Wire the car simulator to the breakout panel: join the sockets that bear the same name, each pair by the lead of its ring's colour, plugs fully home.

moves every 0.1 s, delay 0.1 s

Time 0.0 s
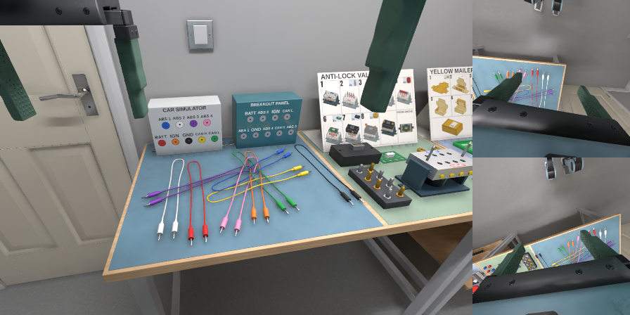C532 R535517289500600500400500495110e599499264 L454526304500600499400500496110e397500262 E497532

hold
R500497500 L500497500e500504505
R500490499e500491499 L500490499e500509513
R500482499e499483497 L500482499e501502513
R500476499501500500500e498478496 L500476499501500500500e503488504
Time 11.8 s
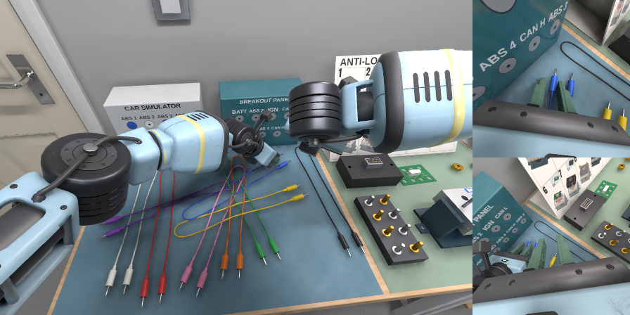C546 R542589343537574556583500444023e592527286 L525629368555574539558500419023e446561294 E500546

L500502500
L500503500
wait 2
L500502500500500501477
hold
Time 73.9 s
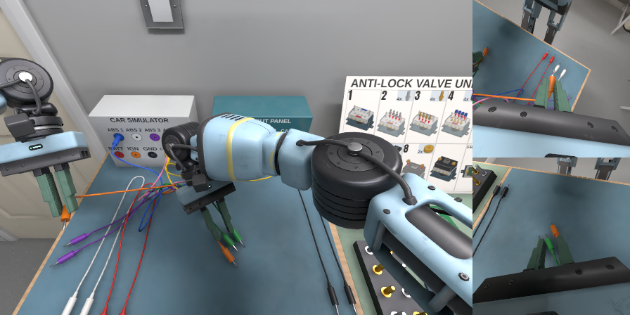C546 R487619300534575443415500448023e532558291 L421588297527575439408500460011e368535267 E500546

L500479516500459499500e482500471
L500485521500459499500e484500473
L500491526500460500500e487501477
L500495530500460500500e489502479
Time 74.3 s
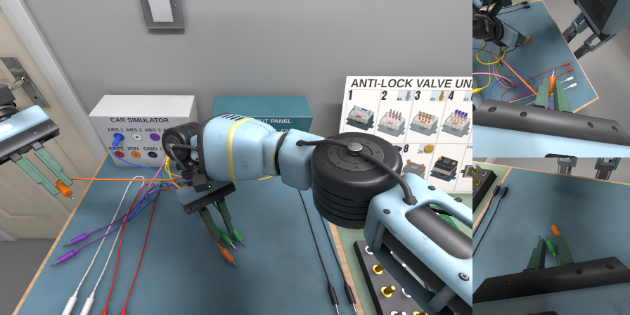C546 R487619300534575443415500448023e532559291 L422580304556575465446500416011e360534255 E500546

L500498533500459499500e490504481
L500498534500459499500e492503483
L500499535500460500500e494500486
L500499536500460500500e496499490
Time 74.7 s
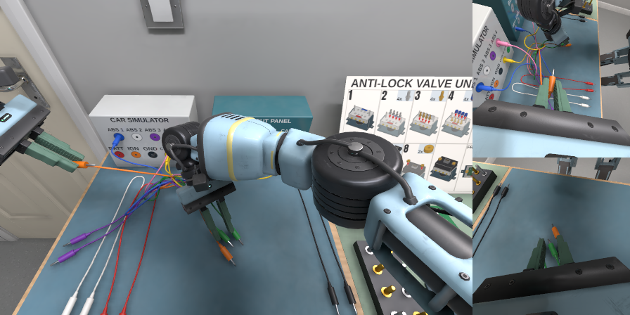C546 R487619300534575443415500448023e532558291 L423579318567575501503500400011e356536247 E500546

L500499535501460500500e498496493
L499499534501461500500
L500498530501465500500
L501499526500469500500
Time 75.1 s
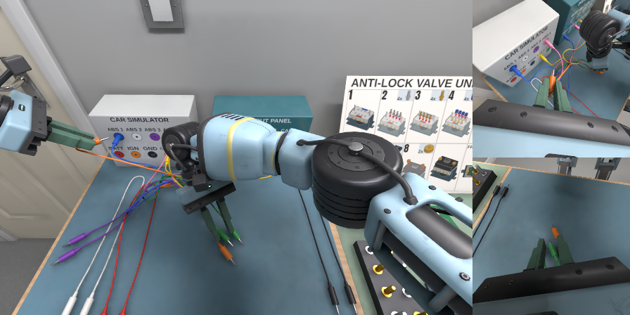C546 R487619300534575443415500448023e532558291 L423579333555575537556500417011e355534244 E500546

L500500523500470500500
L500502520501471500500
L500503518501471499500e508499516
L500510515500470499500e508507519
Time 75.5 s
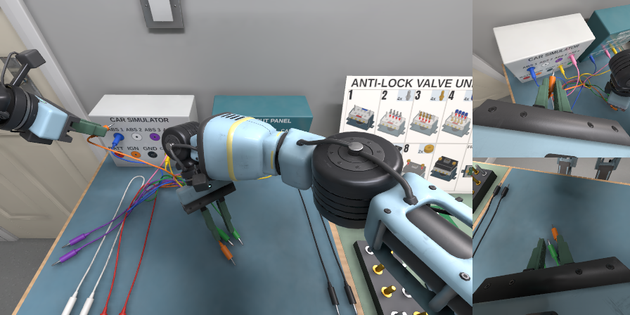C546 R487619300534575443415500448023e532558291 L423580342534575557586501449011e357529249 E500546

L499520512499469500500e510514524
Re500501500 L499528510500471500500e512519525
L499535506501477500500
L500540502501485500500
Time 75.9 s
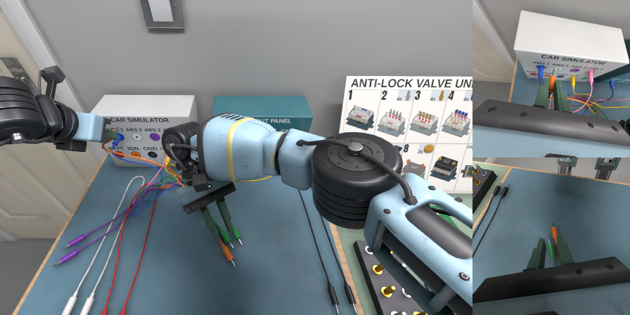C546 R487619300534575443415500448023e532559291 L423589347507575566599500489011e362535258 E500546

L500543501
L500543501500498500500
L499540501e504516506
L500535502e504511506
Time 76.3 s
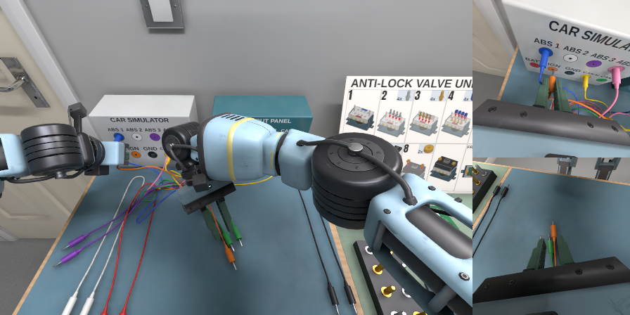C546 R487619300534575443415500448023e532559291 L423608347500575566600500499011e365543264 E500546

L500525504
L500515505
L500505505
L500502503
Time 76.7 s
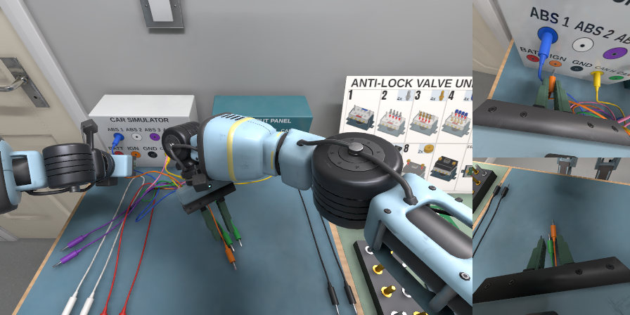C546 R487619300534575443415500448023e532559291 L423617349501575567600501499011e367547266 E500546

hold
hold
hold
L500500502
